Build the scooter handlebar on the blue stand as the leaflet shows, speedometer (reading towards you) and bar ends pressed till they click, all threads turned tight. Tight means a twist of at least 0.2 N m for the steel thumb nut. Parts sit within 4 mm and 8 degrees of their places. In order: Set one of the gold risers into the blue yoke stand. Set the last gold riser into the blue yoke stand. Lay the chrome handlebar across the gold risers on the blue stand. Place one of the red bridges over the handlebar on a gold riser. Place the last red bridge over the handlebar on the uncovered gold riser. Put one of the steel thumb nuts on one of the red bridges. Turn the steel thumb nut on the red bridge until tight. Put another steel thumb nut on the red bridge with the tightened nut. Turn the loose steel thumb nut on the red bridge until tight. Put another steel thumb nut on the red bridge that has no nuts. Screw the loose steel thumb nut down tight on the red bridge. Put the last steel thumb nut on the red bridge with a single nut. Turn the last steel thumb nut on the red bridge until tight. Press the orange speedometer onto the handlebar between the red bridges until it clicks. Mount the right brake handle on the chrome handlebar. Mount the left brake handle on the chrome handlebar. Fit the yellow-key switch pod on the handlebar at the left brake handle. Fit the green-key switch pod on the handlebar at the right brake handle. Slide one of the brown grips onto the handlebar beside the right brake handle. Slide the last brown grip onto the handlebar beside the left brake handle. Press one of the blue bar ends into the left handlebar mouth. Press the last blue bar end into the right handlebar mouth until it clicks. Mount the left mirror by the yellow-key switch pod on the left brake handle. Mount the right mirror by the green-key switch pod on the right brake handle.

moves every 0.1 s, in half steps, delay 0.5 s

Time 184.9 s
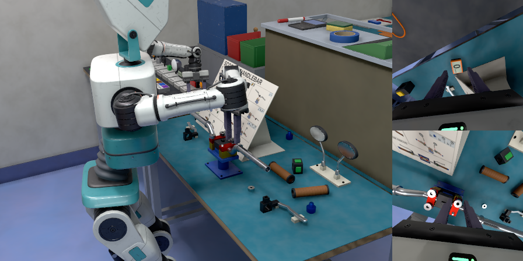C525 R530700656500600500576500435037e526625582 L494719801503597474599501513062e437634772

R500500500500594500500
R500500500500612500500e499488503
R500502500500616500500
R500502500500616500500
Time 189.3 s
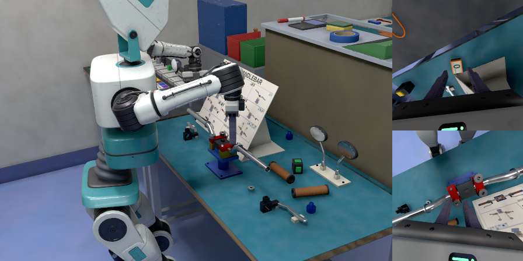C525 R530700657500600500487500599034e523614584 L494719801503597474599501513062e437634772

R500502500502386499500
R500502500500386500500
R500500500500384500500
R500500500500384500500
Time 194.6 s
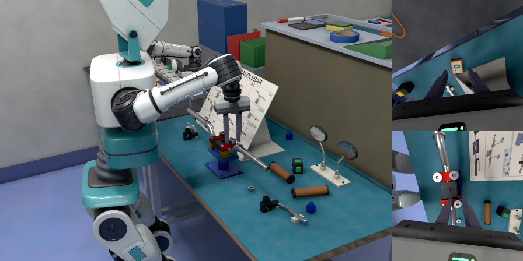C525 R530701657500600500598500518034e521607586 L494719801503597474599501513062e437634772

R500500500500384500500
R500500500500384500500
R500500500500384500500
R500500500500384500500
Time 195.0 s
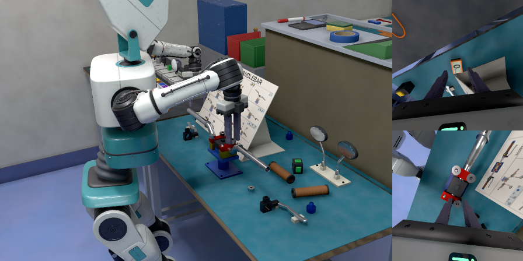C525 R530701656500600500555500584034e522611585 L494719801503597474599501513062e437634772

R500500500500384500500
R500500500500384500500e502510499
R500500500500384500500
R500500500501384502500
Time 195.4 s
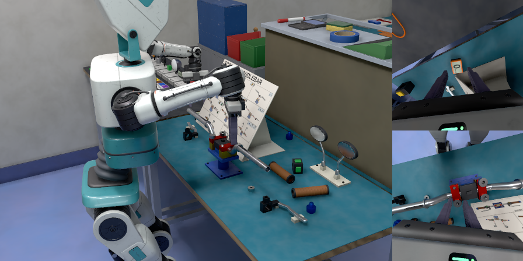C525 R530701656500600499469500595034e524616584 L494719801503597474599501513062e437634772

R500500500501384502500
R501500502500384500500
R498500501500382500500
R500500500500382500500e501506497
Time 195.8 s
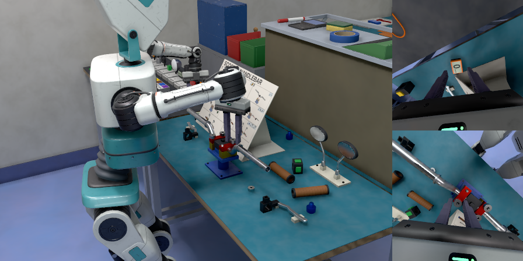C525 R530701656500600499411501546034e524618584 L494719801503597474599501513062e437634772

R500500500501384502500
R500500500501384502500
R500500500500384500500
R500500500500384500500
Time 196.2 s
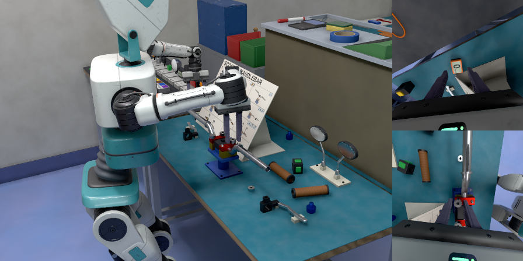C525 R530701657500600500408500460034e525621583 L494719801503597474599501513062e437634772

R500500500500384500500
R500500500500384500500
R500500500500384500466e500502500
R500500500500384500500
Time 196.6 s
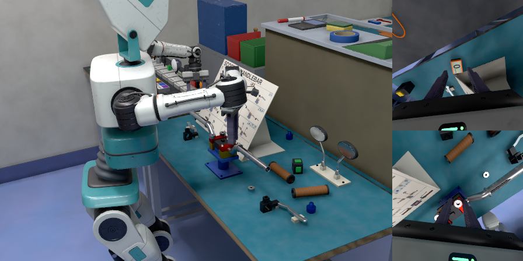C525 R530701657500600500474500404034e525624582 L494719801503597474599501513062e437634772

R500500500500392500500
R502500499500434500500
R500500500500486500500
R500500500500546500500
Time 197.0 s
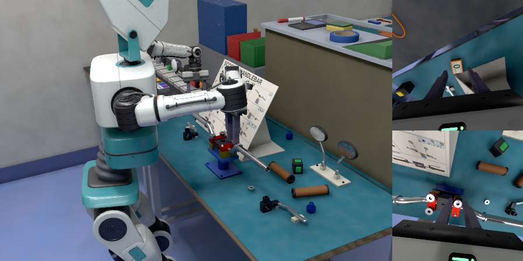C525 R530701657500600500567500426034e526626582 L494719801503597474599501513062e437634772

R500500500500594500500
R500500500500612500500
R500500500500614500500e499486503
R500500500500616500500
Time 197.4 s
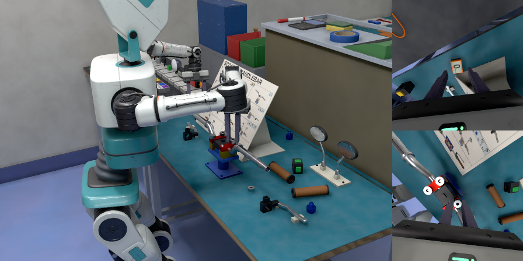C525 R530701656500600500595500468023e526627582 L494719801503597474599501513062e437634772

R501500502500616500500
R499500503500616500500
R499500503500616500500
R499500503500616500500
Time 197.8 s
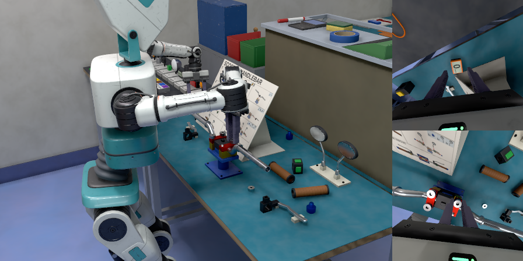C525 R530701656500600500553500415023e526626582 L494719801503597474599501513062e437634772

R499500503500616500500e497486505
R499500503500616500500
R499500504500616500500
R501500504500616500500
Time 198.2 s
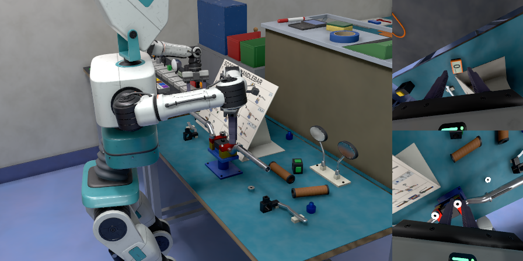C525 R530701656500600500467500406023e526624582 L494719801503597474599501513062e437634772

R501500504500618500500
R501500504500618500500e496482508
R501500504500616500500
R501500504499616498500
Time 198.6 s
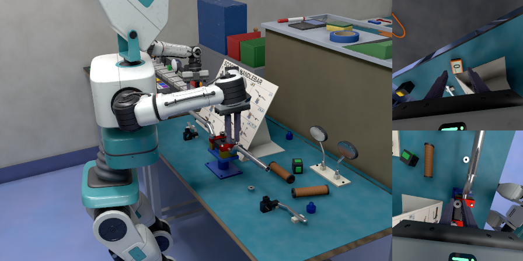C525 R530701656500600500403500476023e525621582 L494719801503597474599501513062e437634772

R503500503499616498500
R503500503499616498500
R503500503499616498500
R503500503499616498500
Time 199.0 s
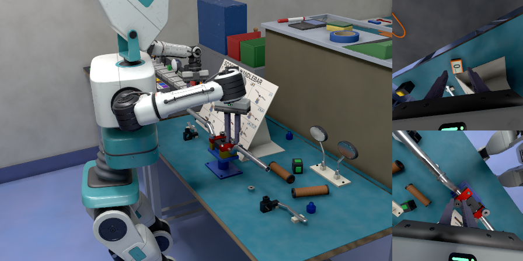C525 R530701656499600500421500561023e524618583 L494719801503597474599501513062e437634772

R503500501499616498500e493478511
R503500501499616498500
R503500501497616499511
R503500501497616499500
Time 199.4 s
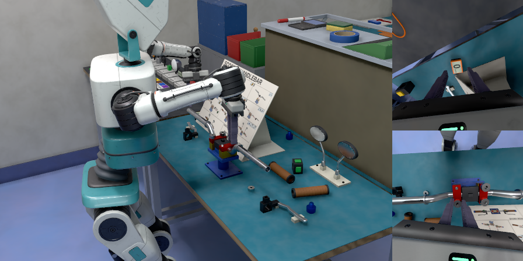C525 R530701656499600500497500600023e524615584 L494719801503597474599501513062e437634772

R503500501500608500500
R503500501500568500500
Re494486506
hold
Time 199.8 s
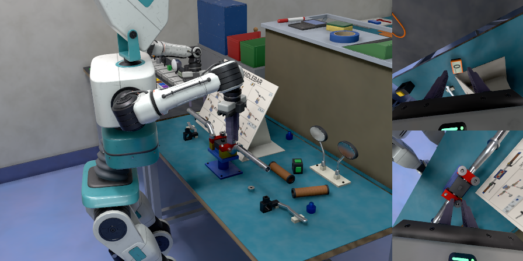C525 R530701656500600500576500565023e522611585 L494719801503597474599501513062e437634772

hold
hold
hold
R498502501500452500500
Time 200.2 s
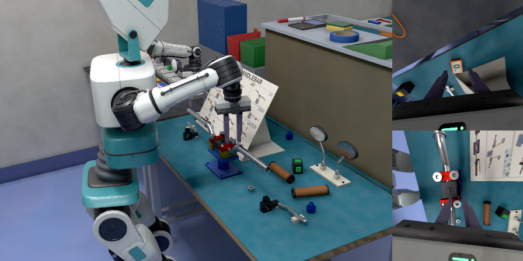C525 R530701657500600500598500518034e521607587 L494719801503597474599501513062e437634772

R498500501500402500500
R499500498500386500500
R500500500500384500500
R500500500500384500500
R500500500500384500500
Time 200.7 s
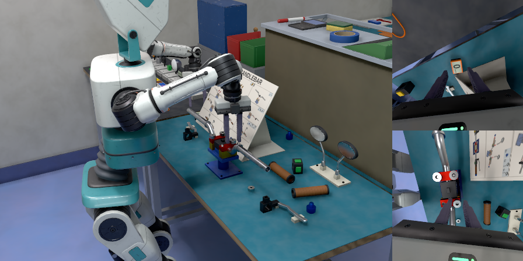C525 R530701657500600500597500524034e521607587 L494719801503597474599501513062e437634772

R500500500500384500500
R500500500500384500500
R499500498500384500500
R499502498500384500500
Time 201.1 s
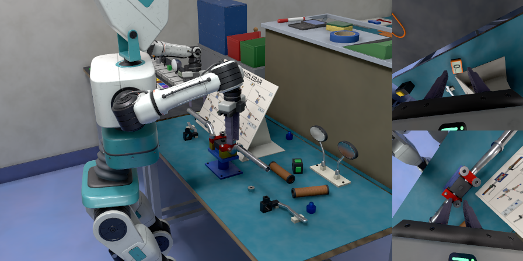C525 R530701657500600500534500594034e523613585 L494719801503597474599501513062e437634772

R500500500500384500500e503510495
R500500500500384500500
R500500500500384500500
R500500500500384500500
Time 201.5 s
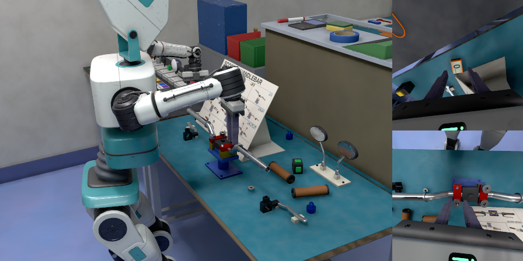C525 R530701656500600499449501586034e524617584 L494719801503597474599501513062e437634772

R500500500500386500500
R500500500498386501500
R502500499498384501500e501506502
R500502500501384502500
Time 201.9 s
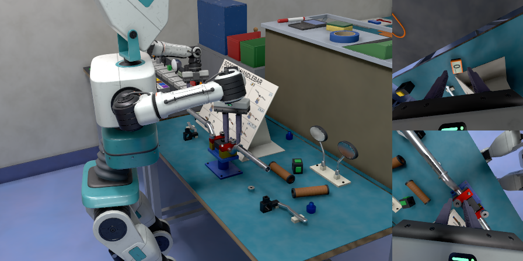C525 R530701656501600500401501514034e525620583 L494719801503597474599501513062e437634772

R500500500501384502500
R500500500500384500500
R501500502500384500500
R500500500500384500500
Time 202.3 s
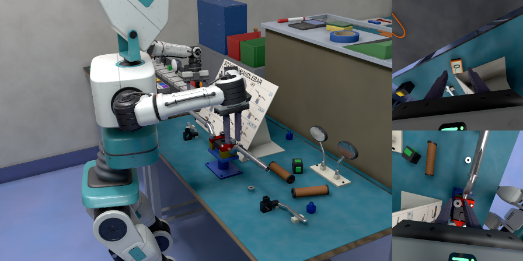C525 R530701656501600500419500441034e525622582 L494719801503597474599501513062e437634772

R500500500500384500500e501502502
R500500500499384498466
R500500500499384498500
R500500500498392501500
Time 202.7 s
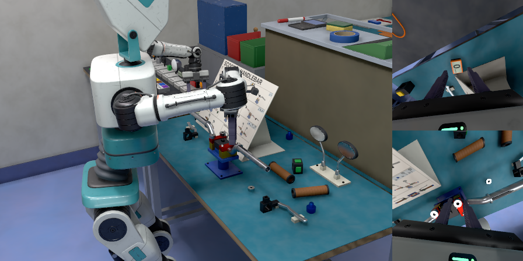C525 R530701656500600500495500400034e526624582 L494719801503597474599501513062e437634772

R500500500498434501500
R500500500500486500500
R500500500500546500500
R500500500500594500500
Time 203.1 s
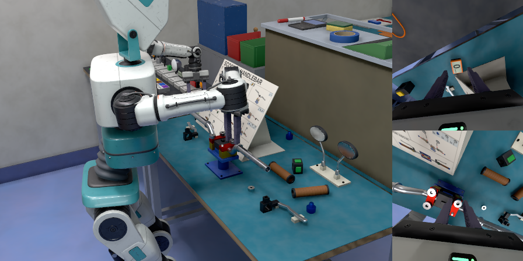C525 R530701656500600500574500433034e526626582 L494719801503597474599501513062e437634772

R500500500500612500500
R498500501500616500500e498486501
R498500501500616500500
R498500501499616498500
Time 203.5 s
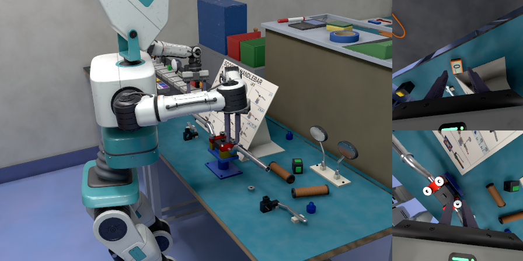C525 R530701656500600500592500461024e526627582 L494719801503597474599501513062e437634772

R498500501499616498500
R498502501500616500500
R499502503500616500500
R499502503500616500500
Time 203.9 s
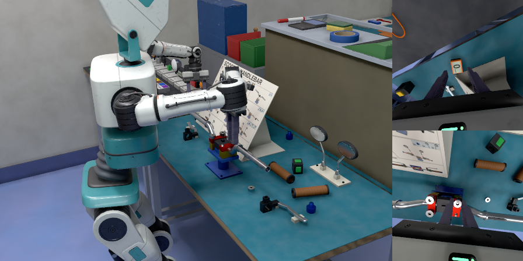C525 R530701656500600500521500402024e526625582 L494719801503597474599501513062e437634772

R499502503502616499500
R499502503502616499500e497484505
R499502503500616500500
R499502503499616498500
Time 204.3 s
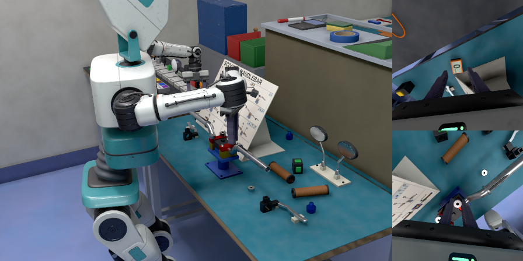C525 R530701656500600499437500422024e525623582 L494719801503597474599501513062e437634772

R499502503499616498500
R501502502501616497500
R501502502501616497500
R501502502499616498500e495480504
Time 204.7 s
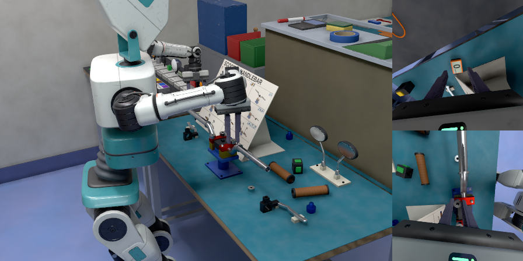C525 R530701656500600500400500500024e525620583 L494719801503597474599501513062e437634772

R501502502499616498500
R501502502499616498500
R501502502500616500500
R501502502500616500500
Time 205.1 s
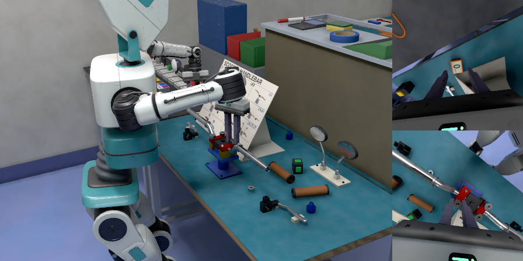C525 R530701656500600500437500578024e524618583 L494719801503597474599501513062e437634772

R501502502500616500500
R501502502500616500510e491476511
R500502500500616500500
R500502500500608500500
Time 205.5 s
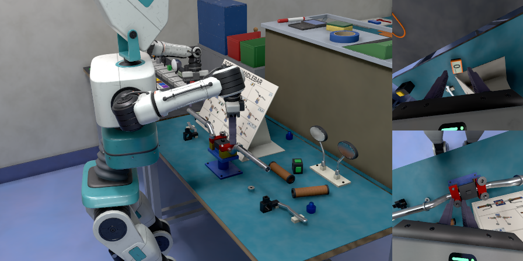C525 R530701656500600500520500598024e523614584 L494719801503597474599501513062e437634772

R500502500500566500500
R500502500500524500500
hold
hold
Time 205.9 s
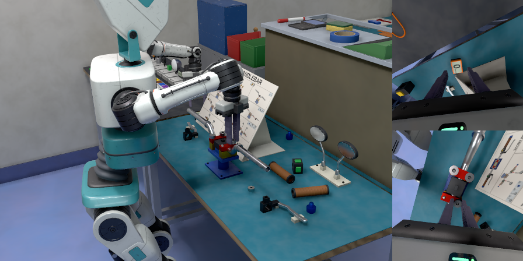C525 R530701656500600500589500546024e522609586 L494719801503597474599501513062e437634772

hold
hold
R500498500500454500500
R500498500500408500500
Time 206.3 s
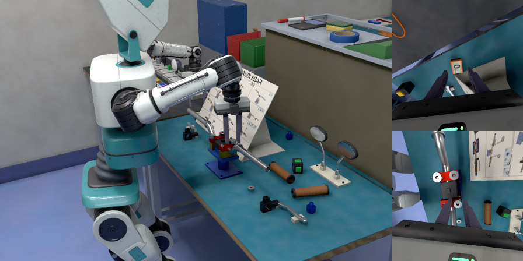C525 R530701656500600500598500517034e521608586 L494719801503597474599501513062e437634772

R502500499500392500500
R502502499500392500500
R500500500500392500500
R500500500500392500500
R500500500500392500500
R500500500500392500500
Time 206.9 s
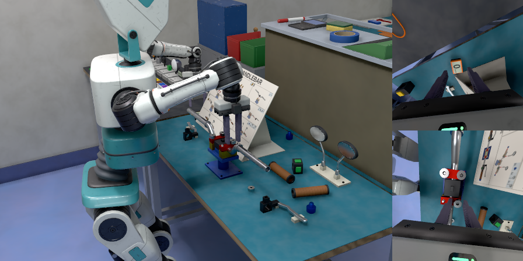C525 R530701656500600500581500558034e522611585 L494719801503597474599501513062e437634772

R500500500500392500500
R500500500500392500500e502508499
R501500502500392500500
R501500502500392500500
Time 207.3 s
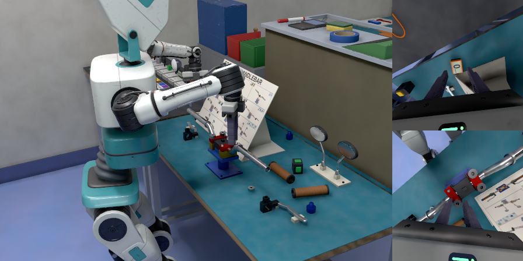C525 R530701656500600500512500599034e524615584 L494719801503597474599501513062e437634772

R500500500500392500500
R500500500500392500500
R500500500500392500500
R500500500498392501500
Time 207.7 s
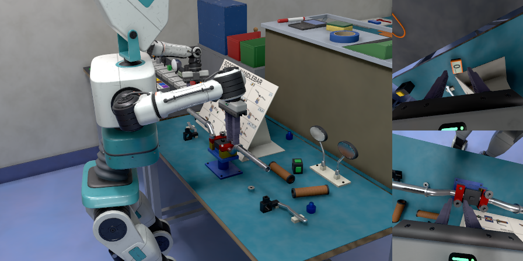C525 R530701656500600500443500582034e524618583 L494719801503597474599501513062e437634772

R500500500500392500500
R500500500500392500500e501504497
R500500500499392503500
R500500500498392501500
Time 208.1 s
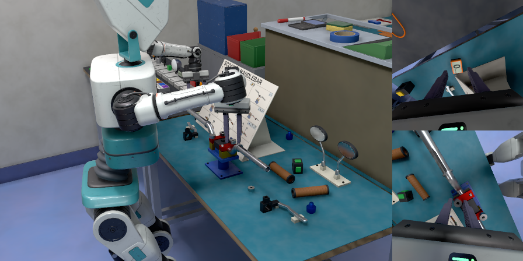C525 R530701657500600500401501513034e525620583 L494719801503597474599501513062e437634772

R498500501500392500500
R500500500500392500500
R500500500500392500500
R500500500500392500500
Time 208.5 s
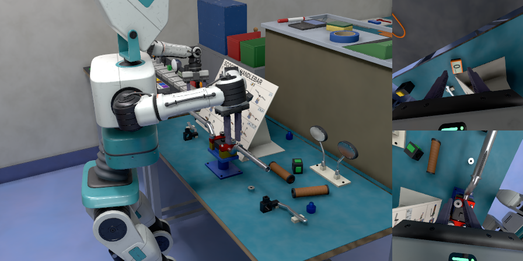C525 R530701656501600500430500428034e525623583 L494719801503597474599501513062e437634772

R500500500498392501500
R500500500498392501466
R500500500500392500500
R500500500500400500500e500500500
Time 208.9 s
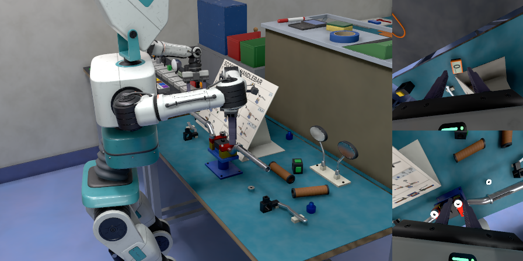C525 R530701657501600500495500400034e526625582 L494719801503597474599501513062e437634772

R500500500500438500500
R500500500500486500500
R500500500500544500500
R500500500500592500500
